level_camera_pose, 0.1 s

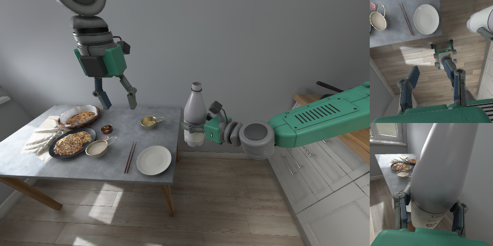R 26 298 366, -68 26 68, 71 0 71, 70. L -172 187 298, 0 100 0, 100 0 0, 56. Base. Head 0 40. Camera 676, 0 65 76, 100 0 0
R507574341432526568571500571070 L457547324500600500600500500056 B500500500 E500500

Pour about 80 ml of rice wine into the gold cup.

R507574341432526568571500571065 L457547325500600500600500500056 B510563497 E501500
